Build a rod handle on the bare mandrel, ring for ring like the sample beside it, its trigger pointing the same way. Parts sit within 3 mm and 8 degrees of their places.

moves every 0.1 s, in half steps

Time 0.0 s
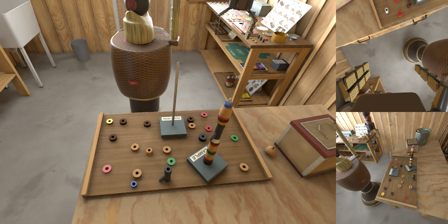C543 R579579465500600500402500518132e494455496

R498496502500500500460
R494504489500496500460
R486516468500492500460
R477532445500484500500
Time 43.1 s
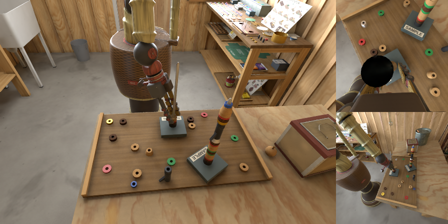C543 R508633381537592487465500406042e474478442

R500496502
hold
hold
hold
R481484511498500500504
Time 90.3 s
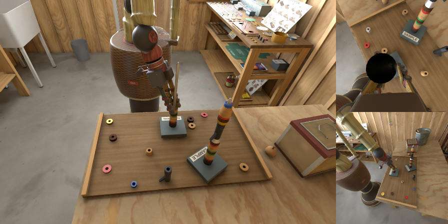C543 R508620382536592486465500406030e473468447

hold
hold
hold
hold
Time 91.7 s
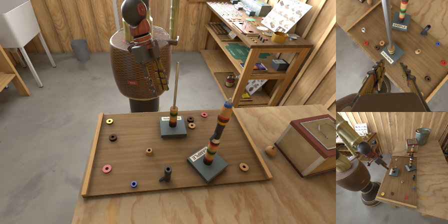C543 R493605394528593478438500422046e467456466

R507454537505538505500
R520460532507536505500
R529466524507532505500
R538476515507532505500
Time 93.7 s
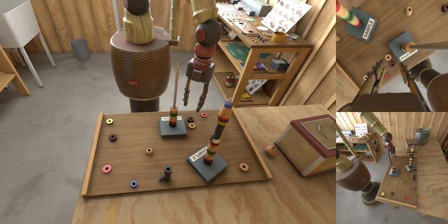C543 R530622387495600493411499546046e499468448

R512564480502536498500
R508560485500530498500
R503546492498522498500
R500528498498514498500
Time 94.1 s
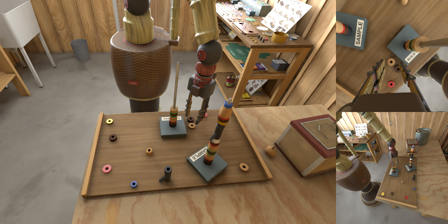C543 R532635384495600495423499564046e504478439

R498516502
R498504500498502498500
R498498500
R498496502500500500500
hold
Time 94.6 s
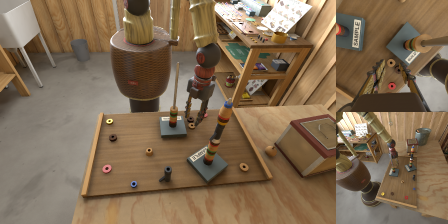C543 R532636384495600495424500565046e505480438

hold
R500512502
R500528502
R500538502
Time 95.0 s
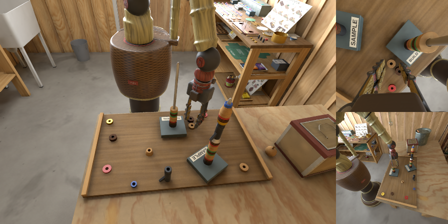C543 R532641384495600495424499565046e506482436

R500536500
R498526502
R497514504498500500481
R498506502
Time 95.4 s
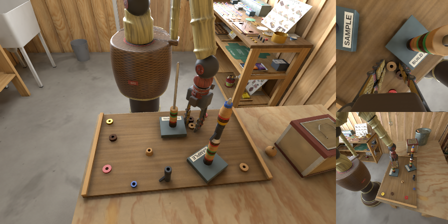C543 R532647384495600495424500565046e508486433

hold
hold
R498500502
hold
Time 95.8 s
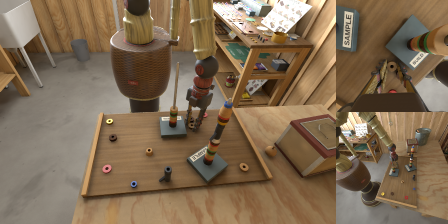C543 R532647383495600494424500565031e508487433

hold
hold
R498498502502500500495
hold
R498498502500500500500
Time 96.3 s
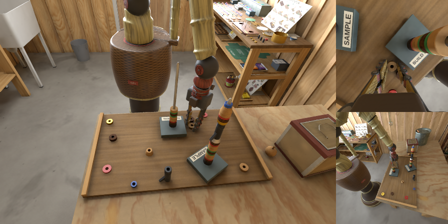C543 R532647383495600495424500565030e508487433

hold
hold
R496472503
R496442503500498500500
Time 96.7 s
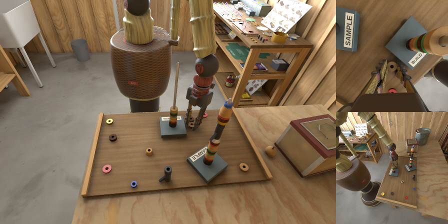C543 R532643383495600495424500565030e507486434

R498414500500486500500
R498406500500472500500
R502410498500464500500
R501422496502462500500
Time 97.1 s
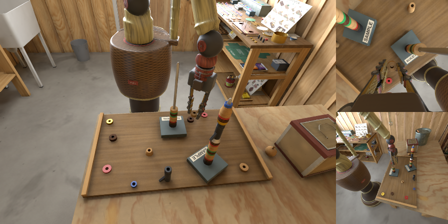C543 R532625383497600493412500547030e502474443

R503430496502462500500
R503436496500462500500
R503438496500462500500
R502440498500462500500
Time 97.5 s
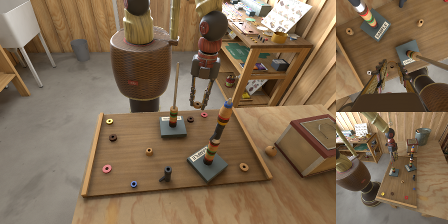C543 R533611381499600493402500520030e497467449

R500442498500462500500
R498444498500462500500
R497444496500462500500
R497446496500464500500
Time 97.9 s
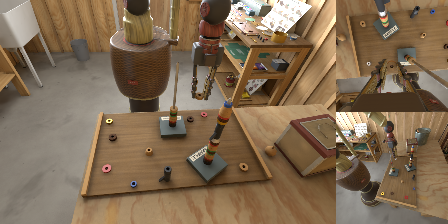C543 R533600380501600492400500491030e493462454

R494448497500464500500
R492448499500462500500
R490446499500462500500
R488446500500462502500
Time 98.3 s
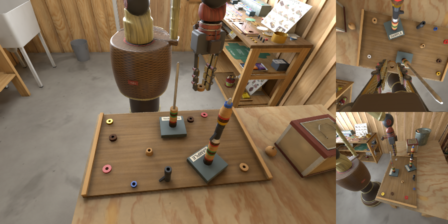C543 R532589380503600493407500463030e489458459

R484446500500462500500
R482448500502462500500
R480448501502462500500
R478448501500462500500
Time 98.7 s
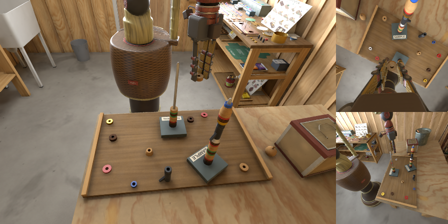C543 R528578379505600495421500438030e484455463

R474446501500462500500
R470446504500464500500
R466444504500464500500
R460444505500462500500
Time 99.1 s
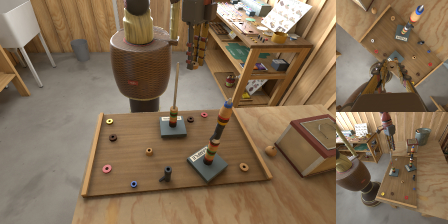C543 R521567380506600496442500419030e479452469

R454442506500462500500
R452444506500466500500
R461452507500474502500
R471466506500482502500
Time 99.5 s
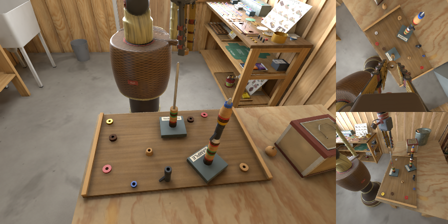C543 R512556381507600497462500407030e474449474

R480480505
R488488504500496500500
hold
hold
hold
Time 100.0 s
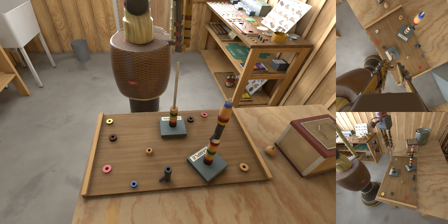C543 R510554381507600498465500406030e473449476

R495518505
R491540505
R491546505
R494534503
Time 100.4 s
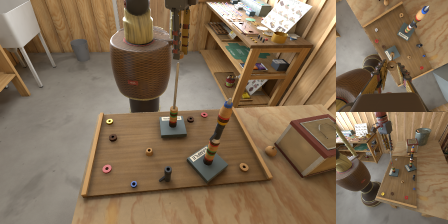C543 R509562381507600498465500406030e474449474

R498524502
R499520504
R499520504
R498522502500500498500
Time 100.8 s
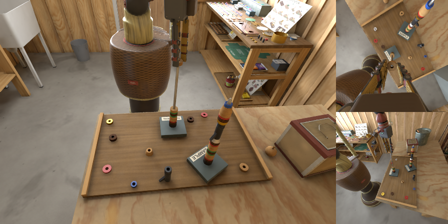C543 R509567381507600498465500406030e474450472

R496534503497500492500
R494550503494500487500
R495572505491500477500
R495588505488500467500
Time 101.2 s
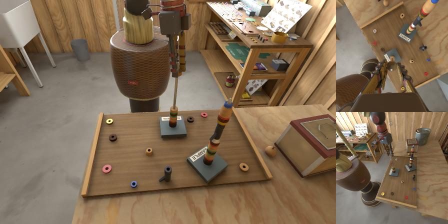C543 R509579381516598494465500406031e473451469

R495598505487500465500e487518449
R495600505488500469500e489526435
R496602503492500483500e498536426
R496598503
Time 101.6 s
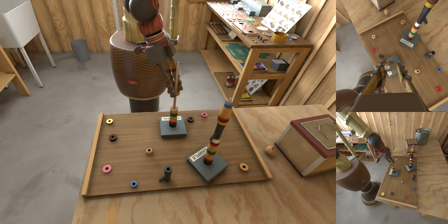C543 R508601381536592487465501406031e471457457

R498580502
R499556504
R499534504498502498500
R497520504498502498511
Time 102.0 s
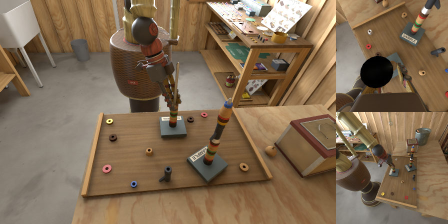C543 R508615381536592487465500406031e473463447

R496508503
hold
hold
hold
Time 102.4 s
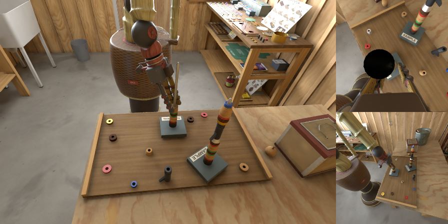C543 R508617381537592486465500406041e473464447

hold
hold
hold
R479484513500500500504
R459472524500500502500
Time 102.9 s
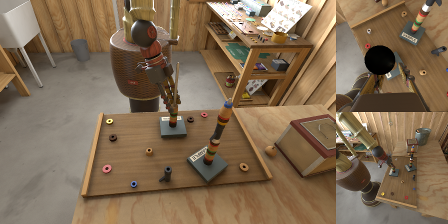C543 R507616382536592486465500406042e472463448

R451470541503500504500
R461482556503498508500
R494500561503500510500
R532516562506500513500
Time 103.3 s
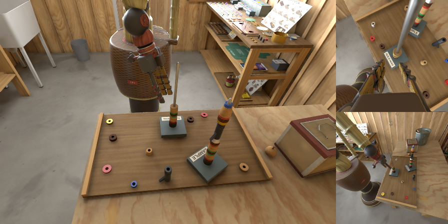C543 R500612392532594487465500406046e470458456

R566528556506500517500
R584534543506500517500
R591536534508500517500
R592536524508500517500
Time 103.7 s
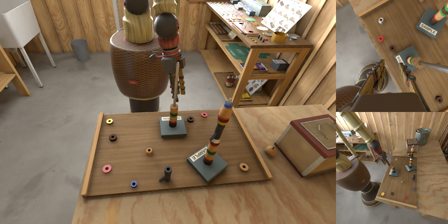C543 R517620402520598492465500406046e484461454

R595538516506500517500
R594540512506500515500
R591540504503500510500
R583540501503500506500
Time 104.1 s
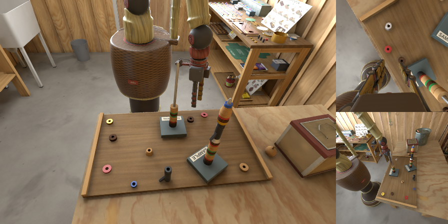C543 R538630404508600497465499406046e503469449

R561532500
R536520499
R518510500
R506504501
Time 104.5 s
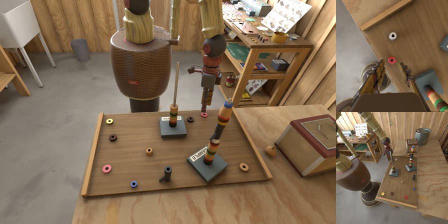C543 R548636403506600498465500406046e511475446

hold
R500498500500500500500
hold
hold
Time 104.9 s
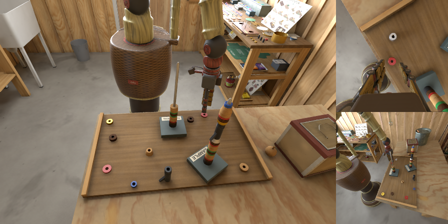C543 R549636403506600498465500406046e512476446

R502512502
R504528501
R504538501
R502536502
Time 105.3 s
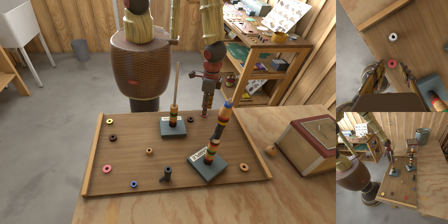C543 R550642403506600498465500406046e514480443

R498526502
R498514502500500498481
R498506502
R498504502
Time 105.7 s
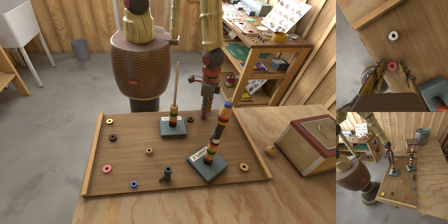C543 R550647403507600498465500406046e516483441

hold
hold
R498498502498500500500
hold
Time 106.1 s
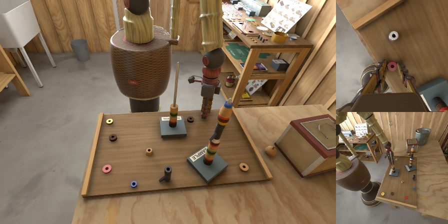C543 R550647403507600498465500406031e516484441

hold
R496498501
R496498501500500500494
hold
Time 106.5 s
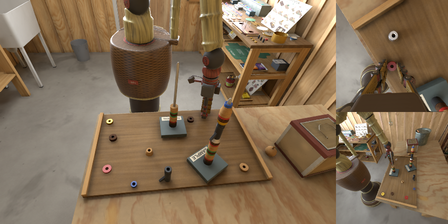C543 R550647403507600498465501406031e516484441

hold
R494472501
R489444495
R484416488
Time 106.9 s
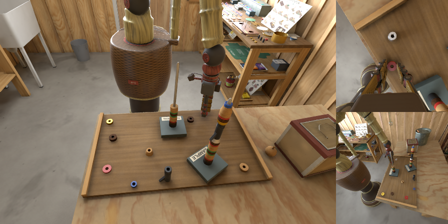C543 R549642402507600498465500406031e513480443

R477402481
R473394477
R471396476
R470396474
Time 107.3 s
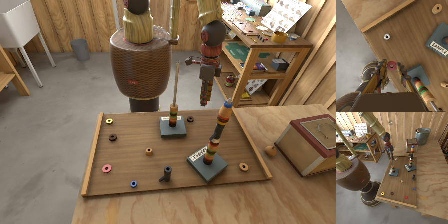C543 R543620397507600498465500406031e502467451

R470396474
R470396472
R468396472
R466398472
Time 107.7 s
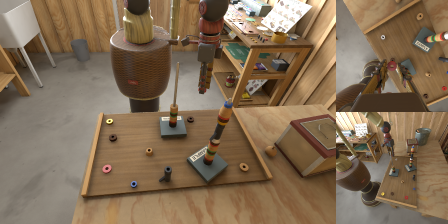C543 R537599391507600498465500406031e492458459

R464398474
R460400475
R454400476
R449404478
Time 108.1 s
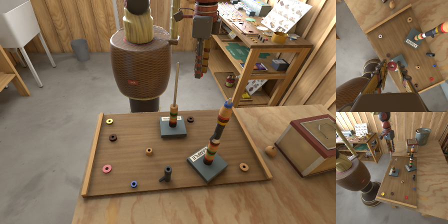C543 R528577385507600498465500406031e483452467

R443406479
R437416484
R436424490
R449444495
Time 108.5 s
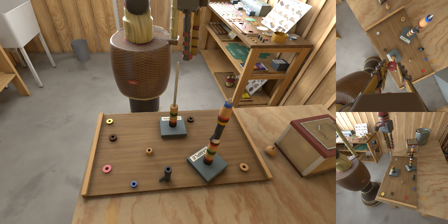C543 R515559382507600498465500406031e475449473

R466464498
R480480499
R490488499
hold
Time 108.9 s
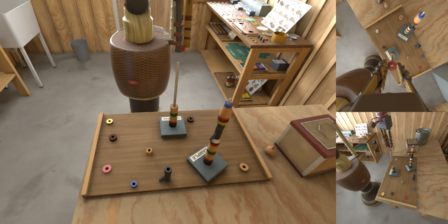C543 R510554381506600498465500406031e473448475

hold
R497494504
hold
hold
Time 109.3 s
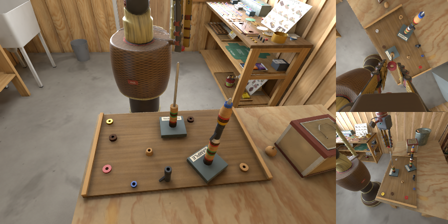C543 R510554381506600498465500406031e473448476

R496496503
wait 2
R499496504
hold
R499508504
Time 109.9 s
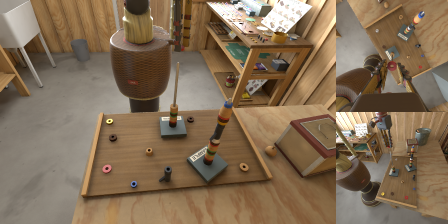C543 R510554381506600498465500406031e473448476

R497530504
R494542503
R496540503
R499532504
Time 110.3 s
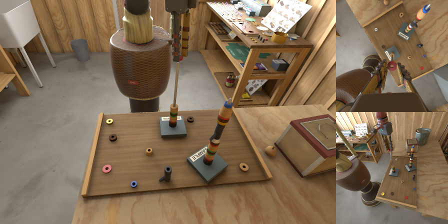C543 R510563381506600498465500406031e474449473

R499522504
R497518504
R497518504
R496526503497500496500
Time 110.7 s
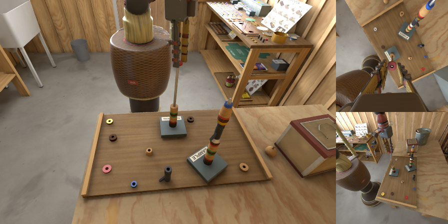C543 R510568381507600497465500406031e475449471

R494538503497500492500
R495556505494500485500
R493576507491500475500
R493592507488500467500
